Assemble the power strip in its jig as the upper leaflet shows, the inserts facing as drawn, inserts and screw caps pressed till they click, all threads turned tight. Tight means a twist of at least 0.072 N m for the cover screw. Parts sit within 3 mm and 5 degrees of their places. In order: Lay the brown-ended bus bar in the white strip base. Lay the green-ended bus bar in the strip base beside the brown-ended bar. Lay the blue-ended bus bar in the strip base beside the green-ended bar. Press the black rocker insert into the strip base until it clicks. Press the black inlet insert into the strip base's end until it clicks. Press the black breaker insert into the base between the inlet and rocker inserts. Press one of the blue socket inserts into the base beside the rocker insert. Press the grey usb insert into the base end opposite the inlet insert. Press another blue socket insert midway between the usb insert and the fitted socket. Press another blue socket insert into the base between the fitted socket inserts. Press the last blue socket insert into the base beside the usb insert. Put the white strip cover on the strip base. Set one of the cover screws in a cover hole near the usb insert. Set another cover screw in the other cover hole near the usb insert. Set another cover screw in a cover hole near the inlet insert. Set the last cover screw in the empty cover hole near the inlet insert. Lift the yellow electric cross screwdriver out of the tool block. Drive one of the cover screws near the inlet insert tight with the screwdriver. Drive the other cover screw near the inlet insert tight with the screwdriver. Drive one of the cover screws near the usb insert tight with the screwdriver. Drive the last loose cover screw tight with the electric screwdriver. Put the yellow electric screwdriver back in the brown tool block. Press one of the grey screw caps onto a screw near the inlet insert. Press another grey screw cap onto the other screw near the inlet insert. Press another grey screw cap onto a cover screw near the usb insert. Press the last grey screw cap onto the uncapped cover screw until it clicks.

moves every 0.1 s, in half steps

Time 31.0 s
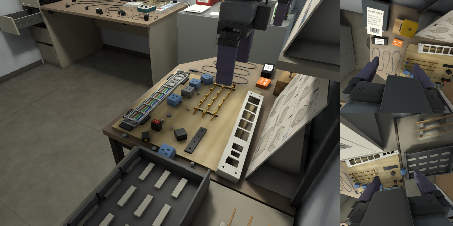C539 R530554348500600500448500414094e458508402 L599566460500600500448500414094e523508509

R500500500500500500460 L500500500500500500460
R493506503500500500460 L490502497500500500460
R481518506500500500460 L476506493500500500460
R460536511 L449514486
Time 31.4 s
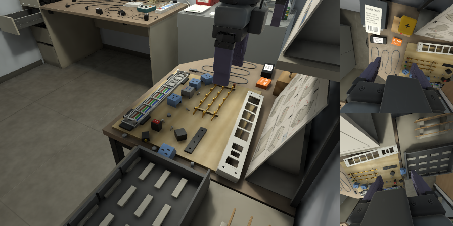C539 R527556349500600500448500414072e456509403 L596567459500600500448500414077e521509509

R441554517500500500460 L422520479500500500460
R422566523500498500460 L398524472500500500460
R408568526500494500467 L387528466500500500465
R400554527500486500500 L383528464
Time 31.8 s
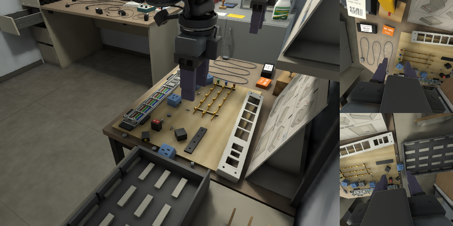C539 R509570354500600500451500413049e443515412 L573572452500600500448500414040e509514514

R393536530500474500500 L382528466
R386520532500466500500 L388526467
R382508534500460500500 L396526470
R388502533500458500500 L419520477
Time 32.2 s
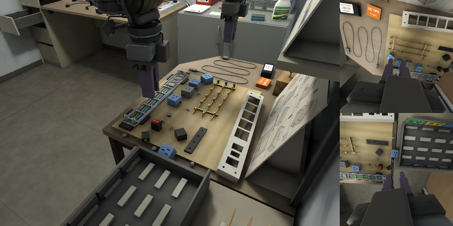C539 R484574361501600500477500403021e426517427 L549578446500600500448500414021e498516519

R396500529500460503500 L446512483
R418500523500470503500 L474506491
R445500515500480500500 L491502496
R471502509500488500500
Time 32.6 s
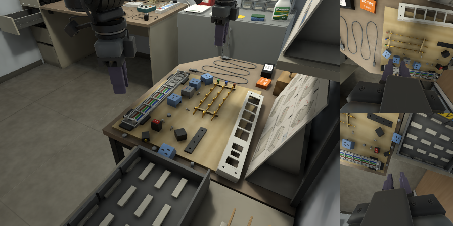C539 R468574366500600500497500400021e420516441 L544579444500600500448500414021e496517520

hold
hold
hold
hold
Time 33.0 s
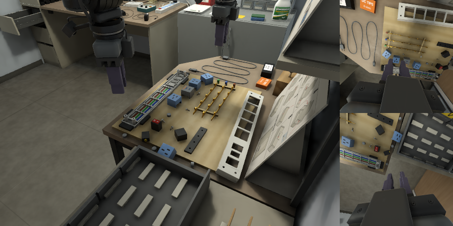C539 R468574366500600500498500400021e419515441 L544579444500600500448500414021e496517520

B504496500
B513487500
B524477500
B531470500
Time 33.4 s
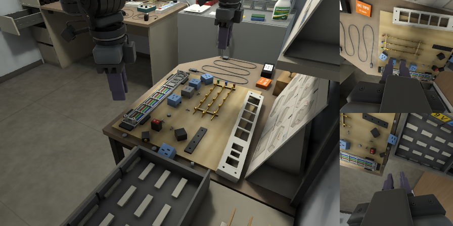C539 R470574357500600500498500400021e421515434 L546579434500600500448500414021e498517513

B531470499
B524477499
B512489500
hold
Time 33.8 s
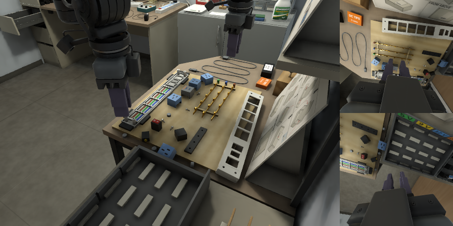C539 R474574344500600500498500400021e425516420 L550579422500600500448500414021e502517499

R497502508
hold
hold
hold
hold
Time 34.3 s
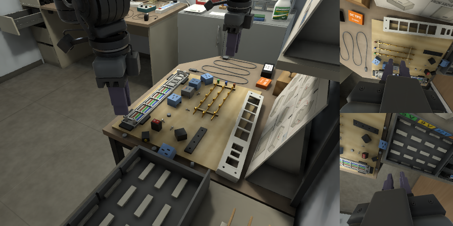C539 R473574346500600500498500400021e424515421 L549579423500600500448500414021e502517500

R500502500 L500502500
R500512500e500512500 L500512500e500512500
R500526500e500528500 L500526500e500528500
R500540500e500540500 L500540500e500540500
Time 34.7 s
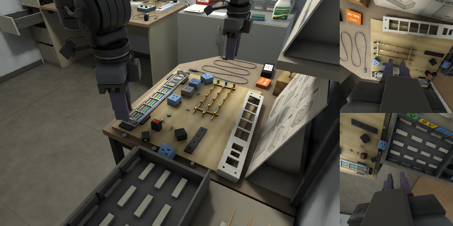C539 R473578345500600500498500400021e424518421 L549583423500600500448500414021e502519499

R500548500e498542499 L500548500e498542499
R500550500e497542498 L500550500e498542499
R500548500e498540499 L498546499e500540500
R500542500e500540500 L500542500e500540500
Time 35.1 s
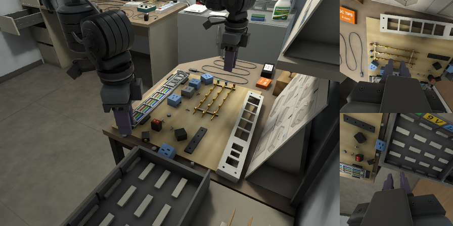C539 R473589345500600500498500400021e424528420 L549594423500600500448500414021e501529499

R500536500e502540501 L502538501e500540500
R500538500e502540501 L500538500e500540500
R502540501e500540500 L500538500e500540500
R500540500e500540500 L500540500e500540500
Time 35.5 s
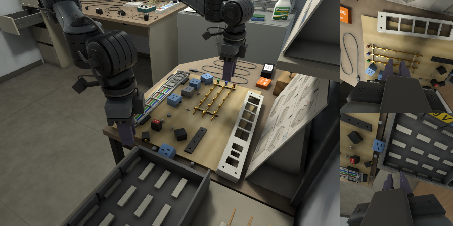C539 R473598345500600500498500400021e424536420 L549602423500600500448500414021e501537499

R500534500e502540501 L500534500e500540500
R500522500e505534503 L498522499e500536503
hold
L502500501
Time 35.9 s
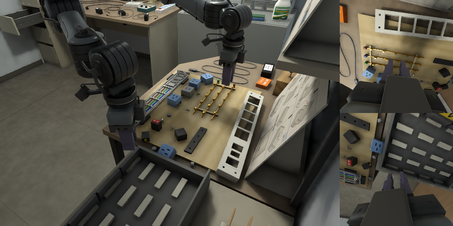C539 R473601346500600500498500400021e425543421 L549606423500600500448500414021e502544500

hold
hold
hold
E506500
E527500
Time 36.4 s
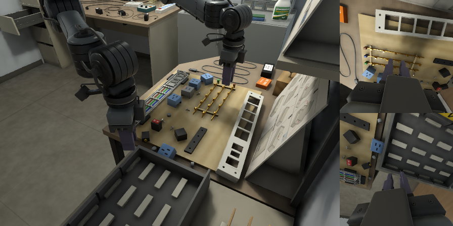C539 R473601345500600500498500400021e425543421 L549606423500600500448500414021e502544500

E556500
E579500
E583500
E564500
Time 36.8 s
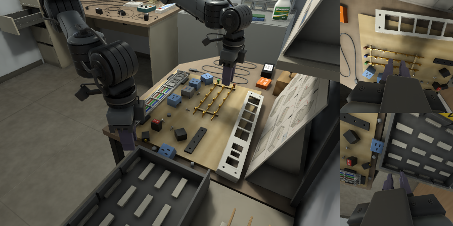C539 R473601345500600500498500400021e425543421 L549606423500600500448500414021e502544500

hold
hold
hold
hold
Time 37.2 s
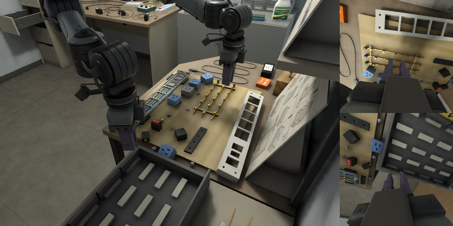C539 R473601345500600500498500400021e425543421 L549606423500600500448500414021e502544500

hold
hold
L500500500500502500500
L500502500500508500500
L500506500500518500500
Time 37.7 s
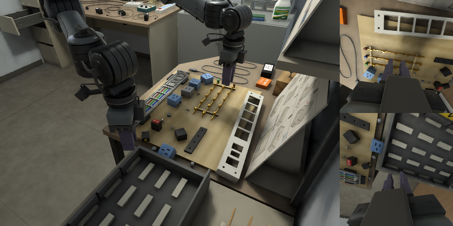C539 R473601345500600500498500400021e425543421 L549606423500600500445500417021e502544500

L500510500500536500500
L500512500500550500500
L500514500500560500500
L500516500500566500500
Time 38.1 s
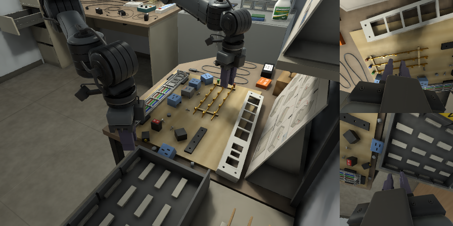C539 R473601345500600500498500400021e425543421 L549609423500600500416500445021e502544500

L498516501500570500500
L500516500500570500500
L501516502500570500500
L501516502500568500500
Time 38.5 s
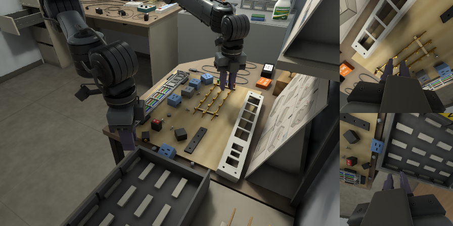C539 R473601345500600500498500400021e425543421 L549613423500600500400500496021e504544500

L500516500500568500500
L499516498501568502500
L499518498498558501500
L500518500498546501500
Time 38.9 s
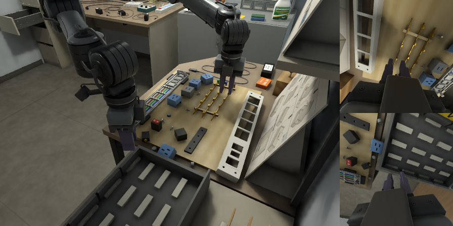C539 R473601345500600500498500400021e425543421 L549617423500600500409500542021e508543500

L499516503500530500500
L500510500500514500500
L500506500
hold
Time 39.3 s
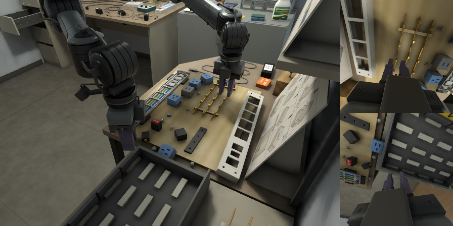C539 R473601345500600500498500400021e425543421 L549619423500600500414500551021e510543500

L500500500500500500500
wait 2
L500504500
L500510500
L500518500
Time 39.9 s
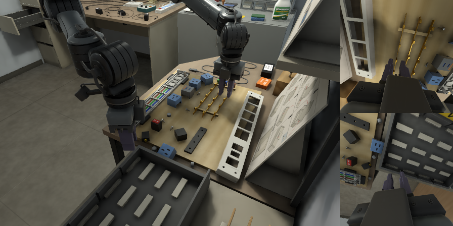C539 R473601345500600500498500400021e425543421 L549620423500600500414500551021e511543500

L500522500
L501522502
L501520502
L501516502
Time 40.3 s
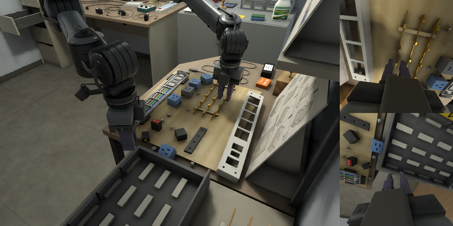C539 R473601345500600500498500400021e425543421 L549625423500600500414500551021e513542499

L500510500500500500479
hold
hold
hold
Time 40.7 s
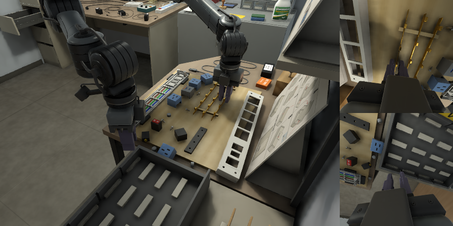C539 R473601345500600500498500400021e425543421 L549626423500600500414500551007e514542499

hold
hold
hold
L500494500
L500484500
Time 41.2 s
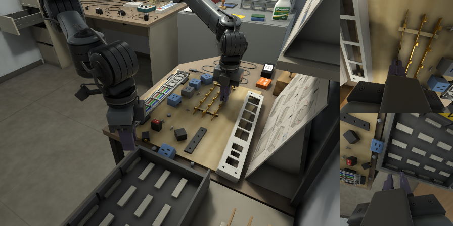C539 R473601345500600500498500400021e425543421 L549625423500600500414500551004e513542499

L498472501
L496462500
L477460500
L453468503
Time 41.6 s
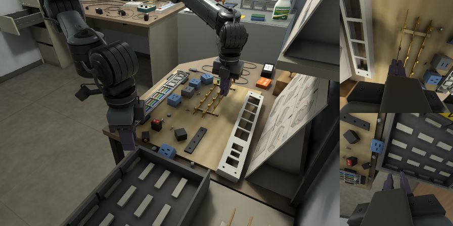C539 R473601345500600500498500400021e425543421 L548619424500600500414500551004e509543501

L420480504
L396490506
L381498508
L375500510
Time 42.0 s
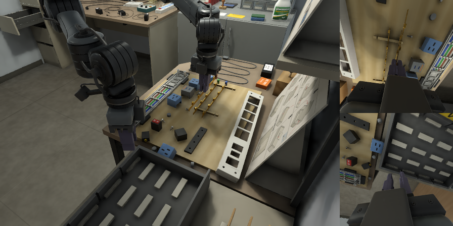C539 R473601345500600500498500400021e425543421 L526615425500600500414500551004e500545509

L373500506
L373500506
L374500508
L377502509
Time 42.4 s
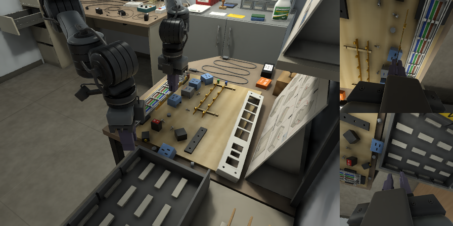C539 R473601345500600500498500400021e425543421 L498615427500600500414500551004e498545515

L396510506
L420516504
L453522503
L478528502
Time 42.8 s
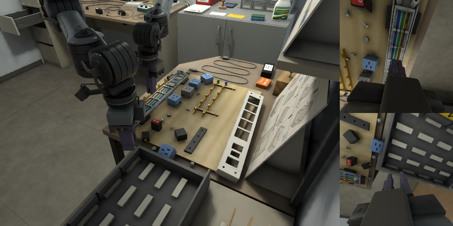C539 R473601345500600500498500400021e425543421 L480618428500600500414500551004e499545514

L491524501
L497516499
L502508499
hold
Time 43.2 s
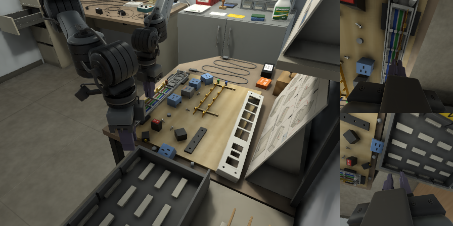C539 R473601345500600500498500400021e425543421 L478622428500600500414500551004e500545512

hold
hold
L499502503
L499504503
L500506500
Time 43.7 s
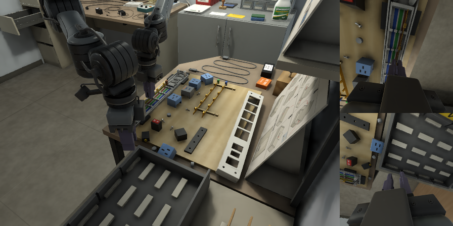C539 R473601345500600500498500400021e425543421 L479623428500600500414500551004e500545513

L500510500
L500512500
L500512500
L501510502
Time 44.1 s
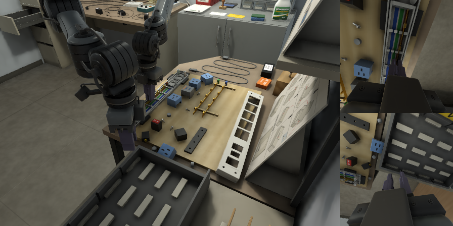C539 R473601345500600500498500400021e425543421 L479625428500600500414500551004e500545512

L499506503
hold
hold
hold
L500500500
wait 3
L500500500500500500510
L500500500500500500508
hold
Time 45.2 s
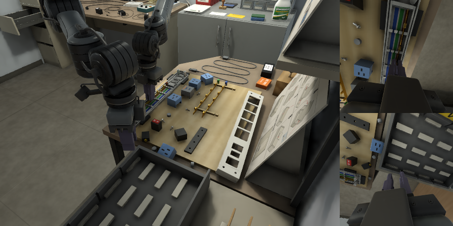C539 R473601345500600500498500400021e425543421 L479625428500600500414500551005e500545512

hold
L498498501500500500507
L499494503
L507486503
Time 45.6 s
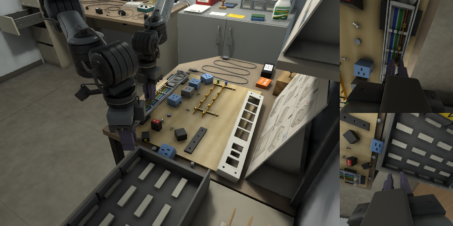C539 R473601345500600500498500400021e425543421 L478624428500600500414500551012e500545512

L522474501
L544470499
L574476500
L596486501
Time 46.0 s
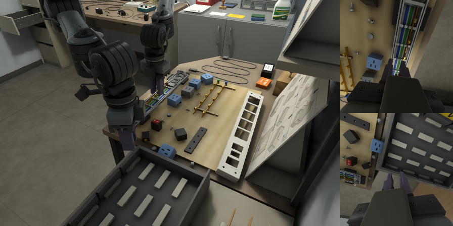C539 R473601345500600500498500400021e425543421 L488619428500600500414500551021e500545515

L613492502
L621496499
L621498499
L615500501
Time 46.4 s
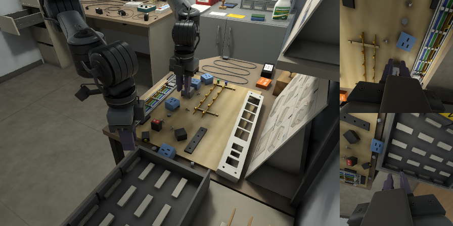C539 R473601345500600500498500400021e425543421 L514618428499600500414500551021e499545514

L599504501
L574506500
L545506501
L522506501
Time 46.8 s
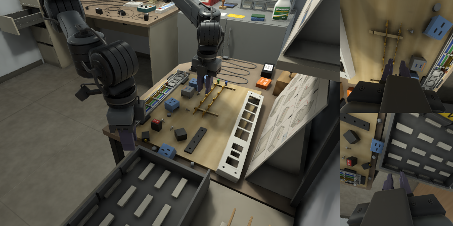C539 R473601345500600500498500400021e425543421 L531619429499600500414500551021e502545510

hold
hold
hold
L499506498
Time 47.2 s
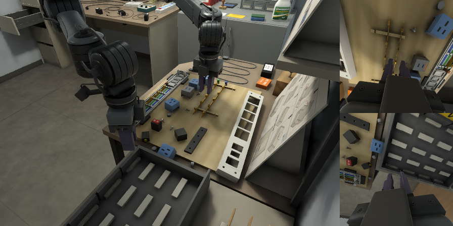C539 R473601345500600500498500400021e425543421 L532619429500600500414500551021e503545510

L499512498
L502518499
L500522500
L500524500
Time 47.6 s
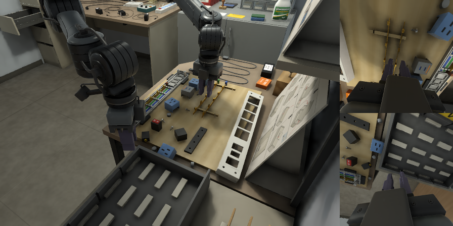C539 R473601345500600500498500400021e425543421 L532623428500600500414500551021e505544509

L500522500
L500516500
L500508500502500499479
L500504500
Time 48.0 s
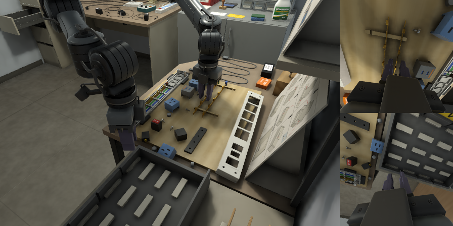C539 R473601345500600500498500400021e425543421 L532627428500600500414500551021e507544509

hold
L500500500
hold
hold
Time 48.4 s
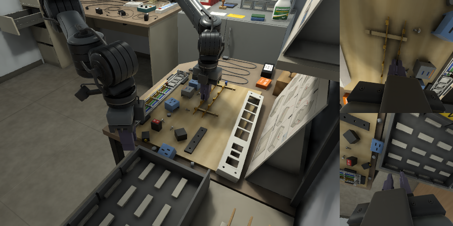C539 R473601345500600500498500400021e425543421 L532627428500600501414500551004e507544509

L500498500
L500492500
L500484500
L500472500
